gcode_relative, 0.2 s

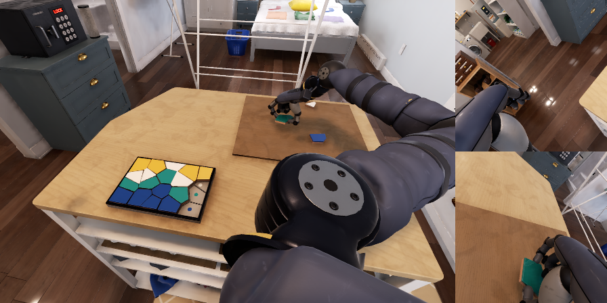R 216 -704 49, -1 -1 -100, 98 -22 0, 24, tips 16 20 106, 16 73 108, 6 44 63, -10 42 56, -22 41 51. L 610 -9 232, 0 0 -100, -100 0 0, 96, tips 15 12 123, 21 -106 124, 4 -106 125, -13 -107 122, -28 -104 102. Base. Head -61 44. Camera 89 -72 497, 35 -63 -70, -88 -48 0

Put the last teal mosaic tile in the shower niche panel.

T1 G91 G1 X13.2 Y49.4 Z-0.5 A0.2 B-0.3 C13.6 S8.4
